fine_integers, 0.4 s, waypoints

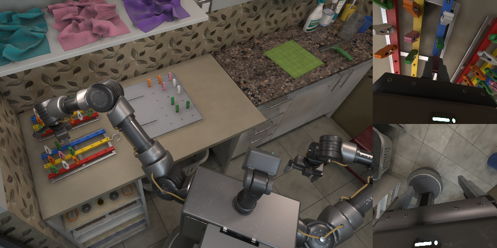R 387 -244 882, 0 0 -100, 0 -100 0, 110. L 140 787 923, 0 0 -100, 62 78 0, 11. Base. Camera -297 114 1977, 56 16 -81, 34 -94 6
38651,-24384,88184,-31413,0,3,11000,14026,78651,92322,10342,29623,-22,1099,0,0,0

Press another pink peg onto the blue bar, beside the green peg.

38653,-24374,88185,-31412,0,2,11000,14041,78674,90353,10347,29617,-26,0,-3,-3,5
